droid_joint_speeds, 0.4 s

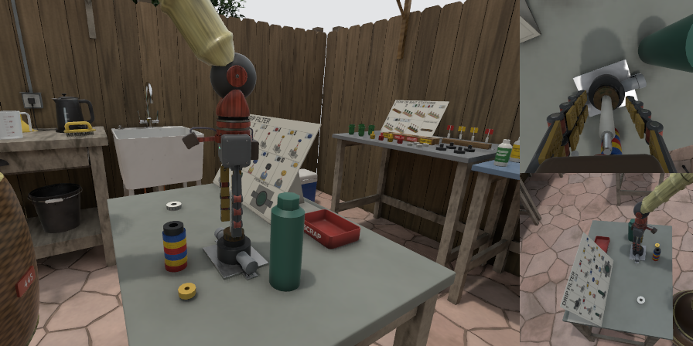R joints 3 22 31 93 0 35 1, 587 -27 90, -1 0 -100, -6 -100 0, 62. Torso joints 244. Base. Camera 481 -540 338, 29 92 -27, 96 -29 2

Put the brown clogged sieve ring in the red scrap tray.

[0.00, 0.04, 0.02, -0.02, 0.00, -0.05, 0.00, 0.53, 0.000, 0.000, 0.000, 0.000]
